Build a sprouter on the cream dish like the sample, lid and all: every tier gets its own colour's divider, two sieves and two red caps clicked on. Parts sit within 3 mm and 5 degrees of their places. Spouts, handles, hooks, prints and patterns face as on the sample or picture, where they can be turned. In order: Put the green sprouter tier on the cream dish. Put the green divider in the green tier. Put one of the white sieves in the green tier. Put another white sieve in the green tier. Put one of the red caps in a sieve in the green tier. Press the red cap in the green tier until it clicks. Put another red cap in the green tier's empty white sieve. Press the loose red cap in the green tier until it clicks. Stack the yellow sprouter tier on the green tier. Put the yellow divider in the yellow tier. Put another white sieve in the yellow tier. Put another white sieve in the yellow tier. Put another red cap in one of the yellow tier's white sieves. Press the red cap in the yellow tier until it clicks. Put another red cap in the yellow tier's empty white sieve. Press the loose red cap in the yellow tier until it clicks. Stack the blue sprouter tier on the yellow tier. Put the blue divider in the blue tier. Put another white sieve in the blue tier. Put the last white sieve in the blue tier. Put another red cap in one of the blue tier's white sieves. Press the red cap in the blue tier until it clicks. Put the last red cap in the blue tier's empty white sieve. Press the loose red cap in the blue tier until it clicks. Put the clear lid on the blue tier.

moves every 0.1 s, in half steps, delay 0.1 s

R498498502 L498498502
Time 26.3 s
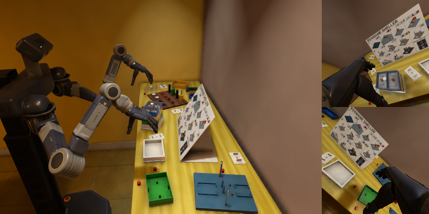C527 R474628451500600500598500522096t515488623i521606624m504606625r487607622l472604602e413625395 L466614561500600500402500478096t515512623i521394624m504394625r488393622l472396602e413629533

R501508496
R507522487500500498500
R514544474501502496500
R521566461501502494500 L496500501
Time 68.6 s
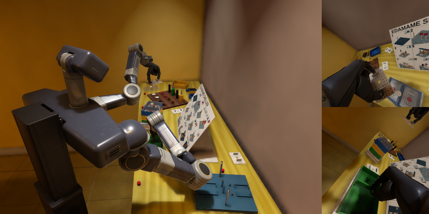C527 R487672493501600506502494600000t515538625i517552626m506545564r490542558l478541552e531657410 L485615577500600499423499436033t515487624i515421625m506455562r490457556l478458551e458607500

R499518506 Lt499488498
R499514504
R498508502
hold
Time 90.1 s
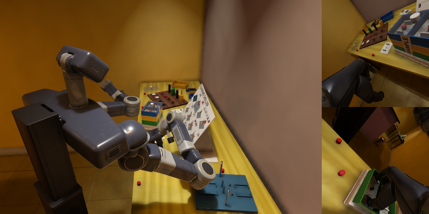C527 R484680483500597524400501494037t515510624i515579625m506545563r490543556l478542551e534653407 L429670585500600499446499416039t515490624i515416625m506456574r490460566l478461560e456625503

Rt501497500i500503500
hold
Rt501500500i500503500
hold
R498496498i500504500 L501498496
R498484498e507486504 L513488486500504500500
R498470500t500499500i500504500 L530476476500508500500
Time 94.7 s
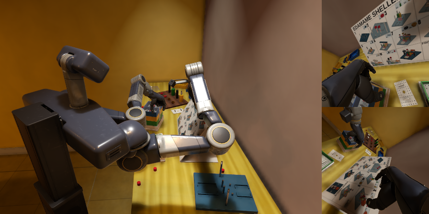C527 R539616490524597500496501600039t515509624i515584625m506543574r490540566l478539560e545605400 L491653542500600499412499452039t515490624i515416625m506456574r490460566l478461560e467620459

B485484464
B478478449
B474474441
R500498490 B474474441
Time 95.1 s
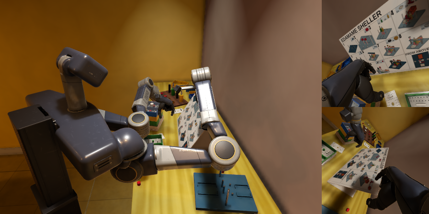C527 R549616459524597497510501599039t515509624i515584625m506543574r490540566l478539560e542605368 L509653518500600499406499465039t515490624i515416625m506456574r490460566l478461560e473620439

B477477448
B483483462
B492492480
hold
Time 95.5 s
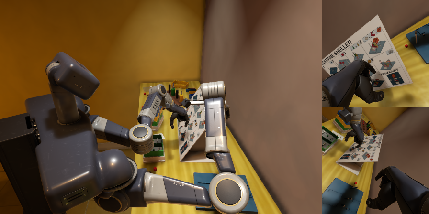C527 R553615430523597495522500598039t515509624i515584625m506543574r490540566l478539560e536605344 L521652494499600500403499477039t515490624i515416625m506456574r490460566l478461560e476620422

hold
hold
L498496491500502500500
hold
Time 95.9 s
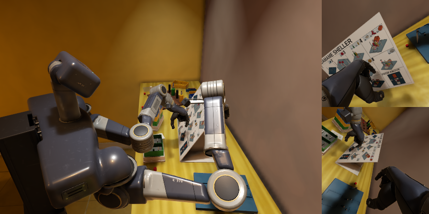C527 R554616434523597494522501598039t515509624i515584625m506543574r490540566l478539560e536605344 L521653497499600499403499477039t515490624i515416625m506456574r490460566l478461560e476620422

hold
hold
hold
hold
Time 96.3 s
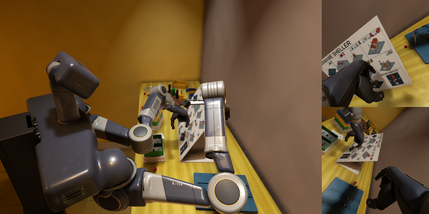C527 R554616432523597494522501598039t515509624i515584625m506543574r490540566l478539560e536605344 L521653496499600499403499477039t515490624i515416625m506456574r490460566l478461560e476620422

hold
hold
hold
hold
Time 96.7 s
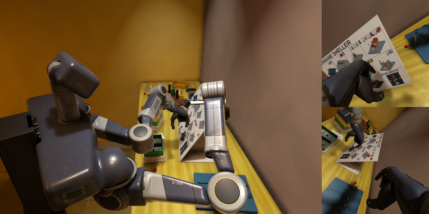C527 R554616432523597494522501598039t515509624i515584625m506543574r490540566l478539560e536605344 L521653496499600499403499477039t515490624i515416625m506456574r490460566l478461560e476620422

hold
R506498483 L496500483t500496500i500504500
R515498458 L495498458500500498500t500488500i500512500
R527498434 L494498431501500496500i500512500
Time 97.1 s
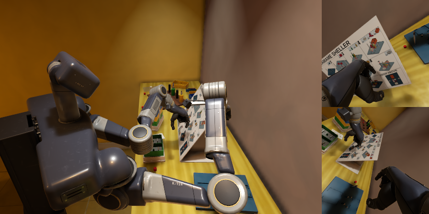C527 R556616428523597494522501598039t515509624i515584625m506543574r490540566l478539560e535607341 L521653492500600499403500477033t515486624i515421625m506456574r490460566l478461560e475621418

R531498423e484518450 L494500413501500496500t500490500i500511500e460514428
R526498436e487512458 L498504403501500496500t500498500e451514422
R517498461 L501506402501500496500t500498500e445518425
R505498485 L509510404501500496500t500497500e443524434
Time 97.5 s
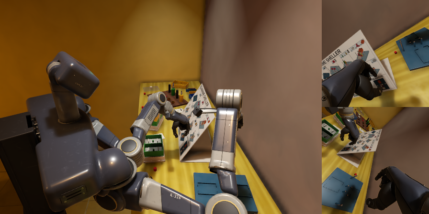C527 R562615415523597494522500598039t515509624i515584625m506543574r490540566l478539560e533610332 L522654471503600500403503477019t515478624i515431626m506456574r490460566l478461560e464624401

L516512407501500496500t501497499i501505499e443524443
L530518410501500494500t500497500i500501500e448526456
R498498502 L544524418501500494500t500499500e459526471
L561532437501500494500e480524489
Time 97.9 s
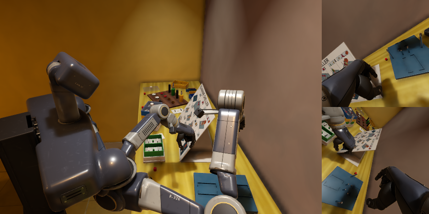C527 R562615415523597494522501598039t515509624i515584625m506543574r490540566l478539560e533610331 L528657453506600501403506477015t515475624i515433625m506456574r490460566l478461560e455629392

L574538461501502494500
L583542487
L586544508501500496500
L586544519501500494500e545510549
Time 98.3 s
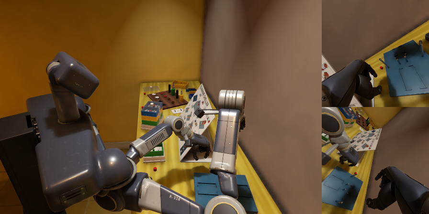C527 R562615415523597494522501598039t515509624i515584625m506543574r490540566l478539560e533610332 L548667447509600502403509478016t515475624i515432626m506456574r490460566l478461560e457634396

L583542522499500494500e546506553
L583544522499500494500e546508561
L579548523501500494500e543510565
L563548520
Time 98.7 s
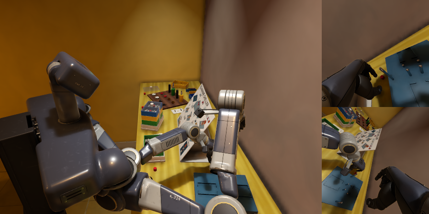C527 R562615414523597494522501598039t515509624i515584625m506543574r490540566l478539560e533610331 L566677451512599503403512478016t515475624i515432626m506456574r490460566l478461560e467636409

L544546516
L522534511
L505522507
L497510503
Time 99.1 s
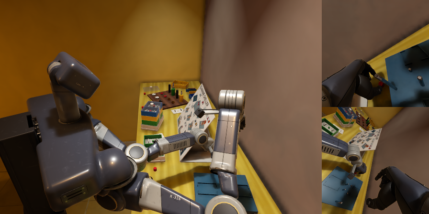C527 R562615415523597494522501598039t515509624i515584625m506543574r490540566l478539560e533610331 L573686453513599503403513478016t515475624i515432626m506456574r490460566l478461560e470638416

hold
L496498501500500498500
hold
hold
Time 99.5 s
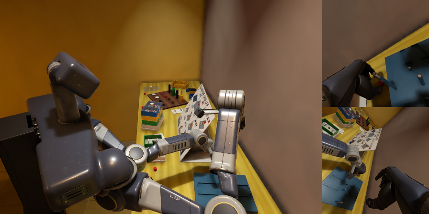C527 R562615414523597494522501598039t515509624i515584625m506543574r490540566l478539560e533610331 L573686453514599503403514478016t515475624i515432626m506456574r490460566l478461560e469639415

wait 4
L498498502
hold
hold
hold
L496506501
L496516501
L496520501
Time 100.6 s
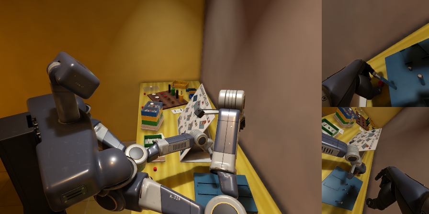C527 R562615414523597494522501598039t515509624i515584625m506543574r490540566l478539560e533610331 L573687453514599503403514478016t515475624i515432626m506456574r490460566l478461560e469640416

L496516501t500496500i500505500
L498510502
L498506502t500496500i500506500
Lt500496500i500506500
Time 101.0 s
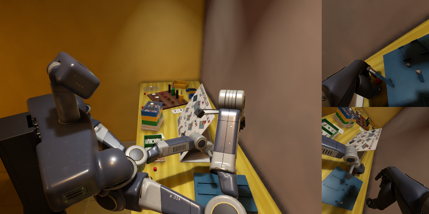C527 R562615415523597494522501598039t515509624i515584625m506543574r490540566l478539560e533610331 L573691454514599503403514478010t515472624i515436626m506456574r490460566l478461560e469641416

L496500499t500496500i501506500
Lt500496500i501506500
Lt500499500i500503499
Lt501494498i501507497m500500499r500500499l501499499
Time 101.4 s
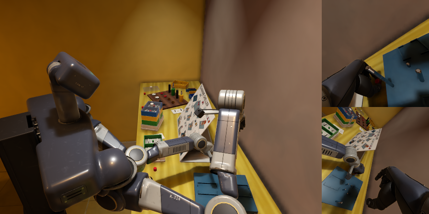C527 R562615414523597494522501598039t515509624i515584625m506543574r490540566l478539560e533610331 L573691453514599503403514478006t515469625i516440626m506456574r490460566l478461560e469641416

Lt501489496i502512495m500500497r500500497l501500497
Lt501487496i502512496l501499497
Lt501487496m500500497r500500497
Lm500500497r500500497l501500498
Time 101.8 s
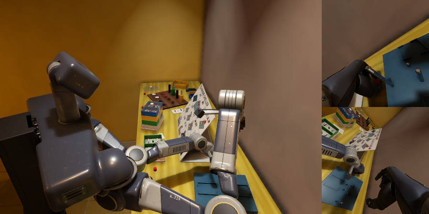C527 R562615415523597494522501598039t515509624i515584625m506543574r490540566l478539560e533610331 L573691453514599503403514478004t515469624i516442625m506456571r490460563l479461557e469641416

Lm500500497l500500498
L496494501i502512496m500500497r500500497l500500498
L492480500
L482462498500502500500m500500497r500499497l500499498
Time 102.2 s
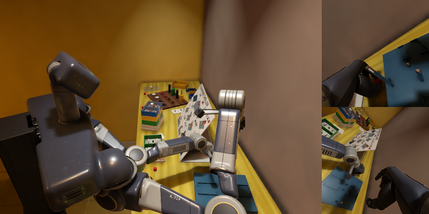C527 R562615414523597494522501598039t515509624i515584625m506543574r490540566l478539560e533610331 L573691453514599503403514478004t515468624i516442625m506456568r490460561l479460555e469641416

L458444495500510500500e487480464
L436434494500516500500e478478452
L422434493500518500500m500500497r500499498l500499498e474482451
L416436492500520500500e475482456
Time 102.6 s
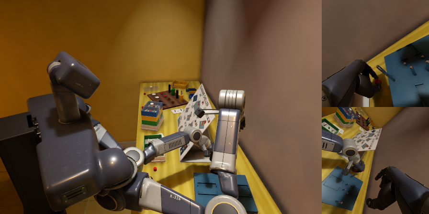C527 R562615414523597494522501598039t515509624i515584625m506543574r490540566l478539560e533610331 L563678452514599502402514486004t515468624i516442625m506456566r490459558l479459553e464637406

L413438494498520500500
L413440494498520500500m500499499r499499499
L411442497500522502500
L407446502500524502500
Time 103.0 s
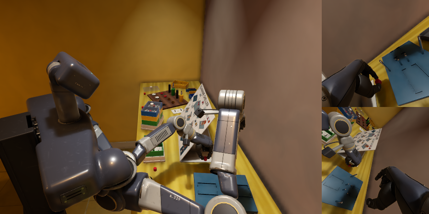C527 R562615414523597494522501598039t515509624i515584625m506543574r490540566l478539560e533610331 L544665450515599499401515501005t515468624i516442625m507455563r490458556l478459551e459634398

L406452510500524500500e499480494
L404462520500524502500e508474500
L403472530498526502500
L405482541498528502500
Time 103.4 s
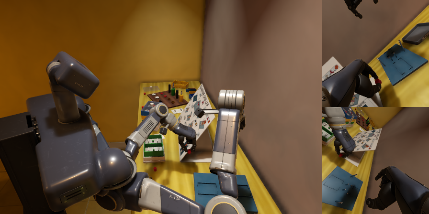C527 R562615414523597494522501598039t515509624i515584625m506543574r490540566l478539560e533610332 L524656452515599497403516519005t515468624i516442625m507455563r490458556l478459551e460630398

L411494552500528502500e543488546
L420502558500524502500e548466553
L435508553498520502500e545448549
L447514548498518502500e540448552
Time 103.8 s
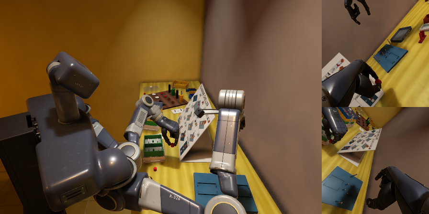C527 R562615415523597494522501598039t515509624i515584625m506543574r490540566l478539560e533610332 L508655461515599494408516535005t515468624i516442625m507455563r490458556l478459551e467627405

L445520554500518500500e539450564
Re500498500 L437528564500520500500e541442585
L434540568500522502500e538442596
L437550562500522502500e529456602
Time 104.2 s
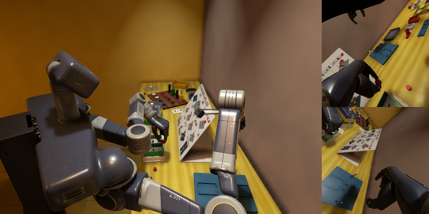C527 R562615414523597494522501598039t515509624i515584625m506543574r490540566l478539560e533610331 L493660475513599491414516549005t515468624i516442625m507455563r490458556l478459551e477611425

L453556545500516500500e517470581
L472556527500508500500e509478555
L488542510502504500500e503488531
L494526501e501494515
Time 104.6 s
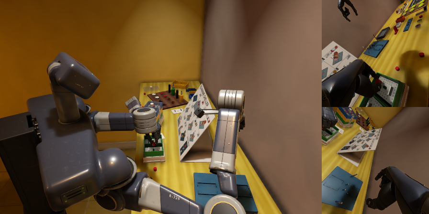C527 R562615415523597494522501598039t515509624i515584625m506543574r490540566l478539560e532610331 L485672483512599489420517557005t515468624i516442625m507455563r490458556l478459551e480606439

L496514499
L498504502500500500500
hold
hold
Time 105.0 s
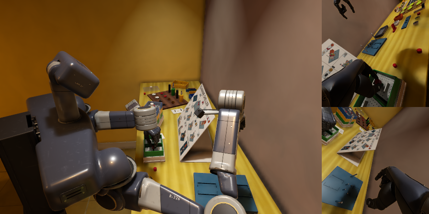C527 R562615414523597494522501598039t515509624i515584625m506543574r490540566l478539560e532610331 L485675483512599489420516558005t515468624i516442625m507455563r490458556l478459551e480606440

hold
hold
hold
L498504500e499494506
L498508500498500500500e500490510
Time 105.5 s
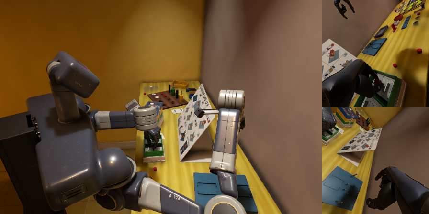C527 R562615414523597494522501598039t515509624i515584625m506543574r490540566l478539560e532610331 L485675483512599489420516558005t515468624i516442625m507455563r490458556l478459551e480606440

L498510500e499490512
L498512502e499490512
L498512502e499490512
L498510500e500492508
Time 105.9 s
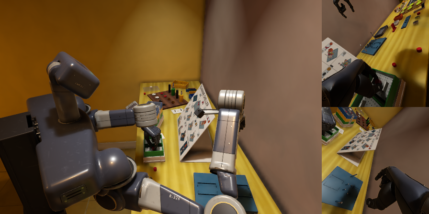C527 R562615415523597494522501598039t515509624i515584625m506543574r490540566l478539560e533610331 L485678483512599488420517558005t515468624i516442625m507455563r490458556l478459551e479603442

L496506499e499494506
hold
hold
hold
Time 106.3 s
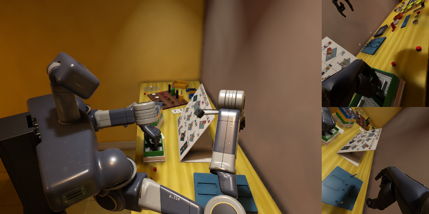C527 R562615414523597494522501598039t515509624i515584625m506543574r490540566l478539560e533610331 L485679483512599489420517558005t515468624i516442625m507455563r490458556l478459551e479602443

hold
hold
hold
Lt501494498i501506498
L498502500t501500500i500501500
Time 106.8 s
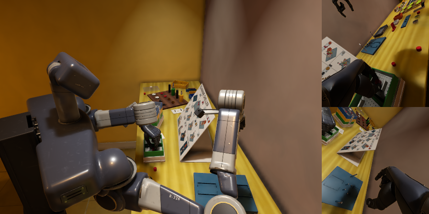C527 R562615415523597494522501598039t515509624i515584625m506543574r490540566l478539560e533610331 L485679483512599489420517558005t515468624i516442625m507455563r490458556l478459551e479602443

Lt500502500i500498500
L498498502t500503500i500497500
L498484502t500503500i500496500e497478503
L498470500t500503500e494468499
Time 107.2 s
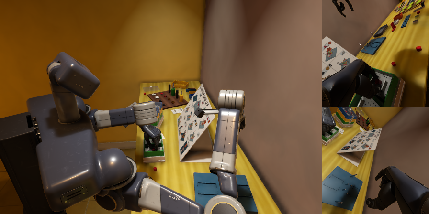C527 R562615415523597494522501598039t515509624i515584625m506543574r490540566l478539560e533610331 L485678483512599489420517558010t515472624i516439626m507455563r490458556l478459551e479601443

L504474493503500503500t500501500i499495500m500502503r500500503l500501501e494478482
L511486488507500506500t500499500m500501503r500501504l501502505e493488466
L513496486509500506500m500501507r500503504l500501504
L513502488509500506500t500499501r500501505l500501503
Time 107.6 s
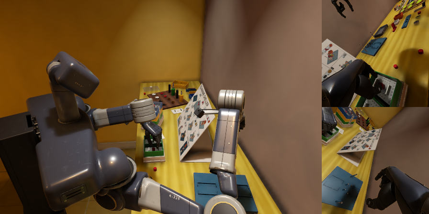C527 R562615414523597494522501598039t515509624i515584625m506543574r490540566l478539560e533610331 L487675481509599493420511558012t515472624i515434626m507456566r490459560l478460555e478597437

L508508493l500500502e498498483
L500514498502500502500m500500502r500500504e500494502
L495520503m500500502r500500502l501500502e502498509
L495530503t499501500r500500502
